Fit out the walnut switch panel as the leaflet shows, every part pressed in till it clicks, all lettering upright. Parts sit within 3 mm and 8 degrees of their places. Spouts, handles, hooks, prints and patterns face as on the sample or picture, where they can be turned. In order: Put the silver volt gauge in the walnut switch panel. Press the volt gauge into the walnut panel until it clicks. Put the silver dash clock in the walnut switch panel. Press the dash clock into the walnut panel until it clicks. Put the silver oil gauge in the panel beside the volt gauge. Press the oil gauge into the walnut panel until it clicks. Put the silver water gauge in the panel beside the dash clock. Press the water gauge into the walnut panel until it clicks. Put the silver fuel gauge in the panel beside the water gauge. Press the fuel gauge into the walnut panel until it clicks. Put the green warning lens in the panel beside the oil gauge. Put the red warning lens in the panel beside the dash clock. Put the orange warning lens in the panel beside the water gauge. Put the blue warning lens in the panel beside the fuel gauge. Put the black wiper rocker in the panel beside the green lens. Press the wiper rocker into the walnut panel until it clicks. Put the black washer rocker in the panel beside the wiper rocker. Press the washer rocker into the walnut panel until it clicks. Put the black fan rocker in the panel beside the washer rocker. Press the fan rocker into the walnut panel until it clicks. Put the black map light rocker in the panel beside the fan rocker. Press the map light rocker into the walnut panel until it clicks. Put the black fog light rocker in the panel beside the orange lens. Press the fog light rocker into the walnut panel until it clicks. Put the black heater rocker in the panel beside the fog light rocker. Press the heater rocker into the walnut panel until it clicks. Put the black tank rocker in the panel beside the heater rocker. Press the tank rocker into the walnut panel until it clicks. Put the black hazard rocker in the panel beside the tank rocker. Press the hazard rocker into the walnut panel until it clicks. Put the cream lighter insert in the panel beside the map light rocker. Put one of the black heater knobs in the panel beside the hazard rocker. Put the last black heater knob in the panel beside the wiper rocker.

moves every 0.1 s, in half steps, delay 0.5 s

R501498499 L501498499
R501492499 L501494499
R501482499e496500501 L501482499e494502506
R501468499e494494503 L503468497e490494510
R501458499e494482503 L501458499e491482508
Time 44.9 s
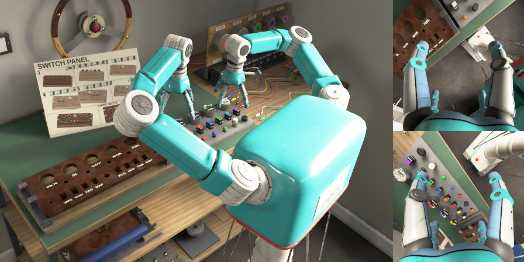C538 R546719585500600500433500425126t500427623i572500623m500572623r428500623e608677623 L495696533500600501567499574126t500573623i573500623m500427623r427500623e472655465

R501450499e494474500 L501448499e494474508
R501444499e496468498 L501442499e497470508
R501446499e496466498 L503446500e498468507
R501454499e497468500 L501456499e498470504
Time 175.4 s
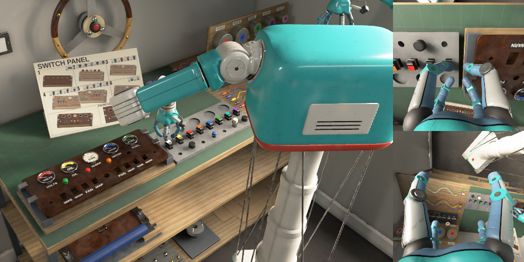C538 R635658610500600500400500491126t500427623i572500623m500572623r428500623e701633600 L489751565500600501493501400028t500521623i520500623m500480623r480500623e463674498

L589516553
L588518552
L571522543
L552526531
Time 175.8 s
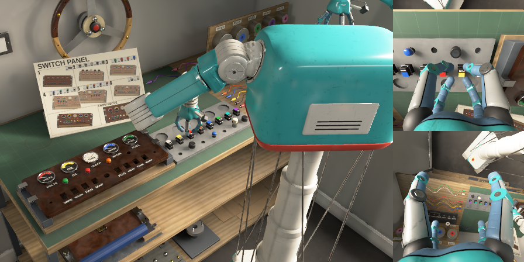C538 R635658610500600500400500491126t500427623i572500623m500572623r428500623e701633600 L509754578500600501493501400028t500521623i520500623m500480623r480500623e471688513

L528520515
L508508503
hold
hold
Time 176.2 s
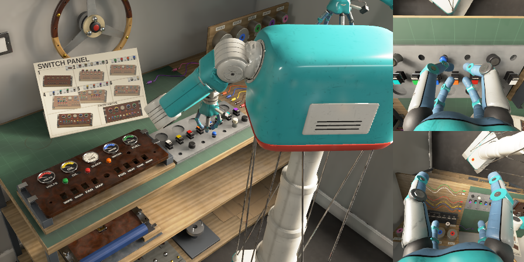C538 R635658611500600500400500491126t500427623i572500623m500572623r428500623e701633600 L529758589499600500493500400028t500521623i520500623m500480623r480500623e485699529

hold
L501510499500502497500
L503522497
L502522496
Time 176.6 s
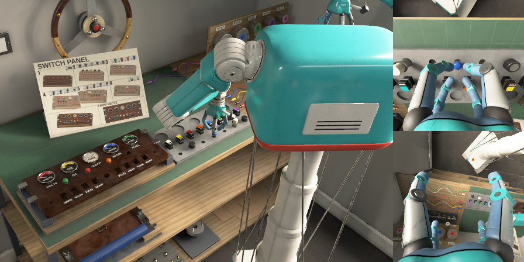C538 R635658610500600500400500491126t500427623i572500623m500572623r428500623e701633600 L534762593499600500493500400028t500521623i520500623m500480623r480500623e491702534

L501518499
L501510499
hold
hold
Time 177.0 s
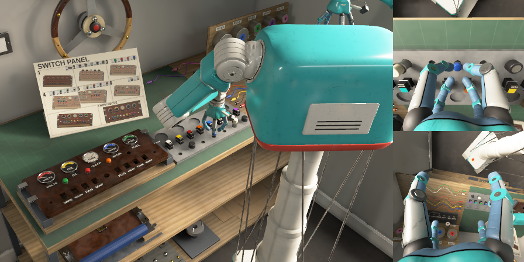C538 R635658611500600500400500491126t500427623i572500623m500572623r428500623e701633600 L534764593500600500492500400028t500521623i520500623m500480623r480500623e491702534

hold
Lt500495500i496500500m500505500r505500500
L501498499
Lt500495500i496500500m500505500r505500500
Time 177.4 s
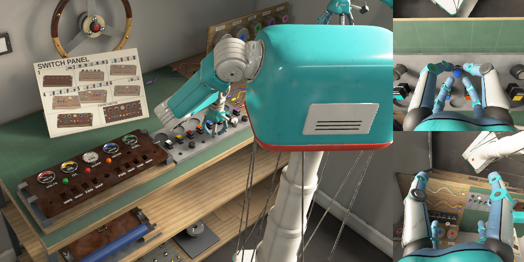C538 R635658610500600500400500491126t500427623i572500623m500572623r428500623e701633600 L534768592500600500492500400028t500521623i520500623m500480623r480500623e493703533

Lt500495500i495500500m500506500r505500500
Lt500495500m500506500r505500500
Lt500495500i495500500m500506500r505500500
Lt500500499i499500500m500501499r506500500
L500496500t500497498i496500498m500506497r504500498
L500490500t500492496i490500494m500512493r510500494
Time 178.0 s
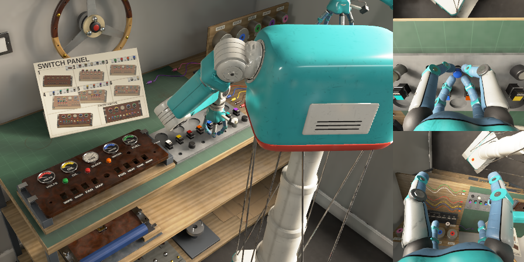C538 R635658610500600500400500491126t500427623i572500623m500572623r428500623e701633600 L534768592500600500492500400019t500516623i517500623m500484623r484500623e493703533

L499478499t500488494i484500491m500518490r515500490
L497460497t500488494i483500491m500518490r516500490
L490444493
L465438478
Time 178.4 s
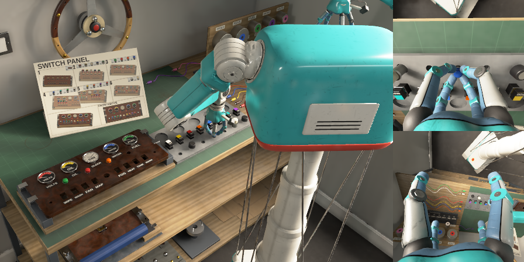C538 R635658610500600500400500491126t500427623i572500623m500572623r428500623e701633600 L534768592500600500492500400014t500513624i515500624m500487625r488500624e493703533

L440442463
L423458454i484500491
L414474450
L411480449
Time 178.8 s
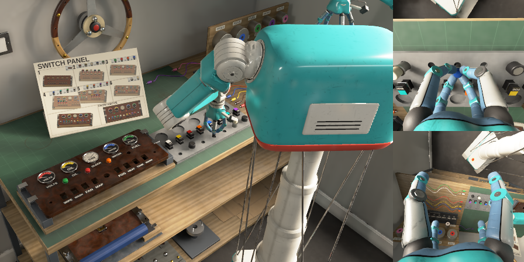C538 R635658610500600500400500491126t500427623i572500623m500572623r428500623e701633600 L534763592500600500492500400011t500512623i513500623m500488623r489500623e491702533

L412482451
L412484451
L411484449
L409486448
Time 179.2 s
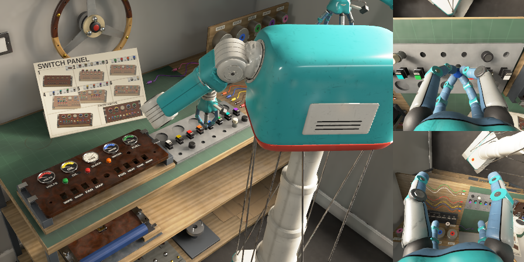C538 R635658610500600500400500491126t500427623i572500623m500572623r428500623e701633600 L520751584501600500492500400011t500512623i513500623m500488623r489500623e477693522

L412490448
L411492449
L411494449
L411498449
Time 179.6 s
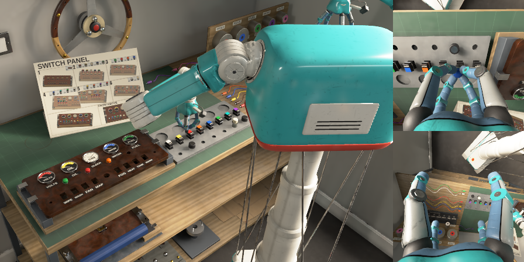C538 R635658610500600500400500491126t500427623i572500623m500572623r428500623e701633600 L503748575501600500492501400011t500512623i513500623m500488623r489500623e469685511

L409500448
L411500449
L414502452e501470469
L430514461
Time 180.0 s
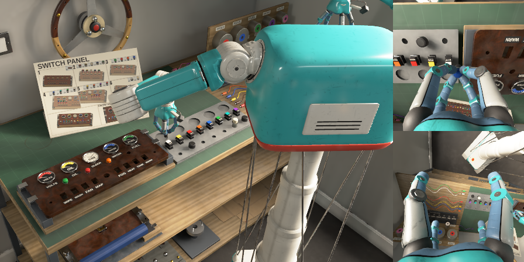C538 R635658610500600500400500491126t500427623i572500623m500572623r428500623e701633600 L483746564501600501492501400011t500512623i513500623m500488623r489500623e462670497

L453524473
L475520485
L493508496
hold
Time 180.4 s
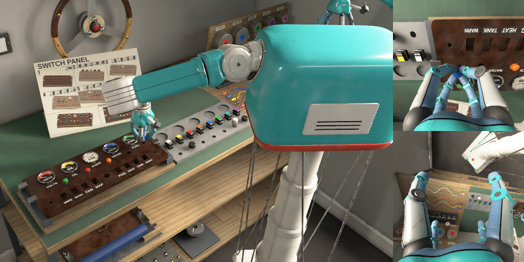C538 R635658610500600500400500491126t500427623i572500623m500572623r428500623e701633600 L463746552500600501492501400011t500512623i513500623m500488623r489500623e459657489

hold
hold
L501504501
L503508503
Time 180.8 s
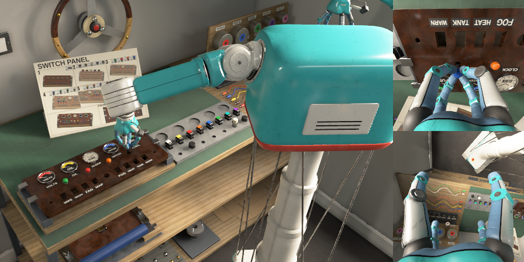C538 R634658610500600500400500491126t500427623i572500623m500572623r428500623e701633600 L451750546501600501492501400011t500512623i513500623m500488623r489500623e460657485

L503510500
L501508499
L499508499
L500508500
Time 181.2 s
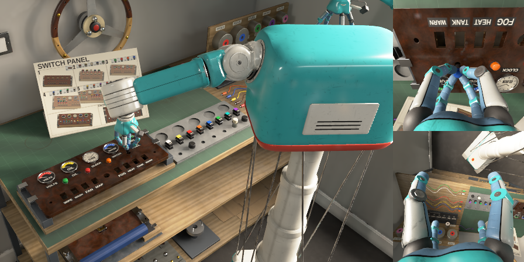C538 R635658610500600500400500491126t500427623i572500623m500572623r428500623e701633600 L451750546500600501492501400011t500512623i513500623m500488623r489500623e460657485

L501504499
hold
hold
Lm501517491
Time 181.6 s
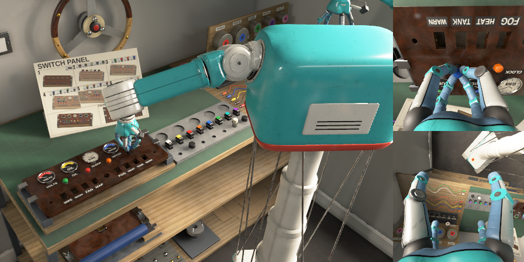C538 R635658610500600500400500491126t500427623i572500623m500572623r428500623e701633600 L452753547500600501492501400011t500512623i513500623m500488623r489500623e461660486

L500500500t500486492i481500489m501521488r519500488
L500508500t500479486i471500479m501530478r528500479
L500518500t500477484i469500476m501533474r531500475
L500520500i469500476m501533474
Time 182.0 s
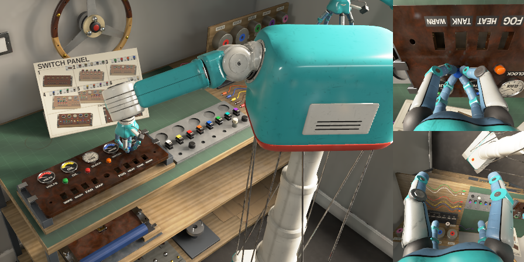C538 R635658610500600500400500491126t500427623i572500623m500572623r428500623e701633600 L452754547500600501492501400011t500512623i513500623m500488623r489500623e461661486

L500518500m501532474
L500524500m501531476
L500528500m500532474
L500528500
